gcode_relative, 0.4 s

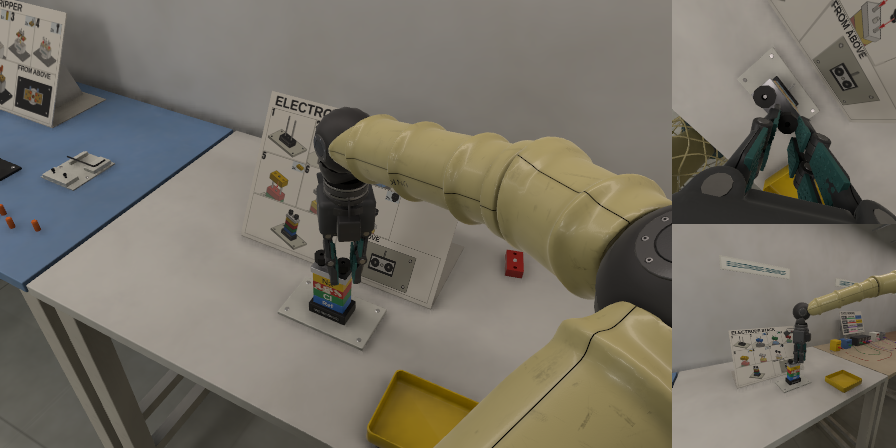R 728 -30 141, 0 0 -100, 63 -78 0, 22. Base. Camera 200 -351 744, 65 41 -64, 54 -84 1

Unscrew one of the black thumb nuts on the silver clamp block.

G91 G1 X6.9 Y-5.0 Z-0.2 A0.1 B0.1 C32.7 S0.5
